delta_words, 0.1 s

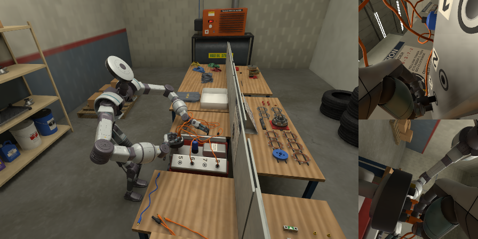R -58 973 1317, 80 17 58, -56 -17 81, 7, tips 20 43 153, 33 70 155, 8 71 155. L 224 1064 1528, 86 47 -21, -11 57 81, 12, tips 21 -41 153, 34 -74 155, 8 -72 154. Base. Camera 1148, -2 52 85, 100 4 0

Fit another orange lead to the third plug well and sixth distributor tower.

R right 1 down 1 near 1 tipaway 0 close 7t504522493i498488496m499489495 L right 1 down 3 near 1 tipaway 0 close 12t503478493i498510496m500509497 B500500500
